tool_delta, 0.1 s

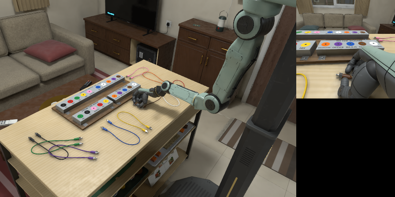R 1 933 1228, -49 83 -26, -52 -4 85, 6, tips 23 38 128, 24 75 131, 8 53 89, -14 48 79. Base. Camera 931, 5 58 81, 100 -9 0

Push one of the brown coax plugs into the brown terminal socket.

R498499506501501500494t499504501i500495500m500500500r500500501 B500500500
